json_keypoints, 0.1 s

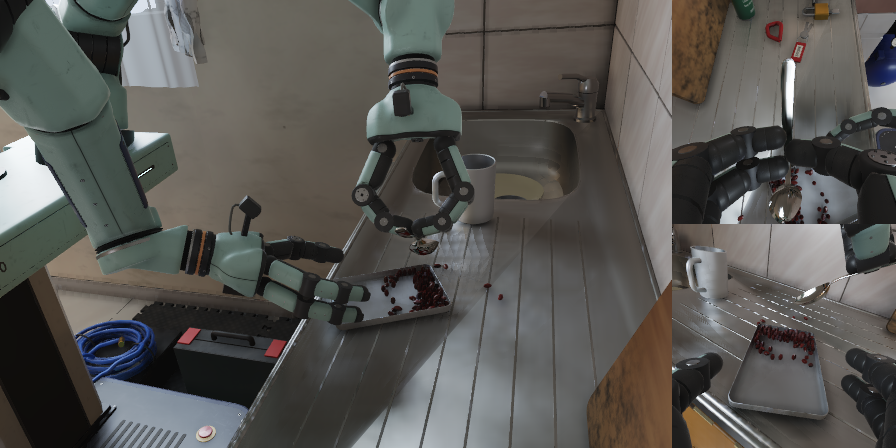R 628 -15 50, 83 41 -38, 48 -87 10, 126, tips 0 -75 176, 15 73 178, -15 73 178. L 744 -46 142, 9 -52 -85, -99 -11 -3, 0, tips 0 12 159, 15 -7 160, -15 -7 160. Camera 865 -605 469, -32 82 -47, 94 31 -11
{"right": {"points": [528.6, -63.9, 95.5, 593.1, 49.0, 42.5, 662.9, -78.3, 57.2], "thumb": [0.0, -75.1, 176.4], "index": [15.2, 73.4, 178.2], "middle": [-15.2, 73.4, 178.2]}, "left": {"points": [733.8, 16.8, 243.8, 734.1, -47.2, 141.8, 754.0, -45.0, 142.5], "thumb": [0.0, 12.4, 158.6], "index": [15.2, -7.1, 159.8], "middle": [-15.2, -6.8, 159.7]}}

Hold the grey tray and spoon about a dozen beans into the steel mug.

{"right": {"points": [531.0, -62.6, 86.4, 595.6, 50.3, 33.3, 665.3, -77.2, 48.1], "thumb": [0.0, -75.2, 176.4], "index": [15.2, 73.7, 178.2], "middle": [-15.2, 73.8, 178.0]}, "left": {"points": [734.1, 16.9, 244.0, 734.3, -47.2, 142.0, 754.6, -44.9, 142.7], "thumb": [0.0, 9.7, 157.1], "index": [15.2, -5.0, 159.0], "middle": [-15.2, -5.8, 158.2]}}
